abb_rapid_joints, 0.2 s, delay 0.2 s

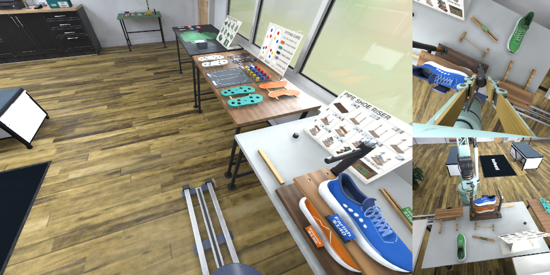R joints 30 1 127 0 51 169, 424 -231 381, 0 0 -100, -33 -95 0, 31. Torso joints 23. Base. Head 37 48. Camera 43 258 731, 53 41 -74, 61 -80 0
MoveAbsJ [30.4,1.4,127.4,0.1,50.9,168.5], vmax, fine, tool0;
g_MoveTo 31.3;
Set_torso [23.1];
Set_base [0.0,0.0,0.0];
Set_head [37.3,47.9];

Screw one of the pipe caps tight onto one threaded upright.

MoveAbsJ [30.4,1.4,127.4,0.1,51.0,168.1], vmax, fine, tool0;
g_MoveTo 42.6;
Set_base [0.0,0.1,0.0];
Set_head [37.2,47.9];
